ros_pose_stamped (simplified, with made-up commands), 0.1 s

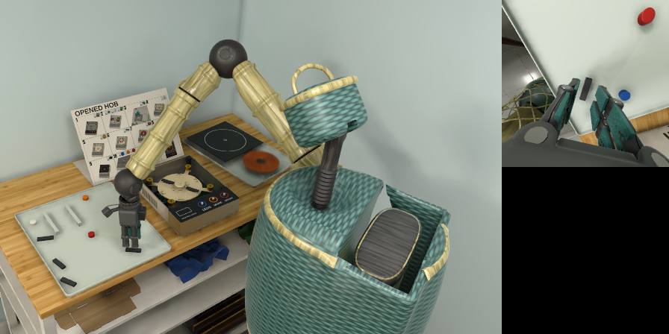R 645 14 64, 0 -1 -100, 51 -86 0, 30. Base. Camera -215 926 1233, 37 -74 -57, -86 -50 10
pose: {position: {x: 0.6445, y: 0.0137, z: 0.0643}, orientation: {x: 0.964, y: 0.265, z: -0.002, w: 0.002}}
gripper: {position: 0.0305}
base: {forward: 0.0000, left: 0.0000, turn_left: 0.000}

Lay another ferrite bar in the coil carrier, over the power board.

pose: {position: {x: 0.6449, y: 0.0128, z: 0.0528}, orientation: {x: 0.965, y: 0.264, z: 0.001, w: 0.000}}
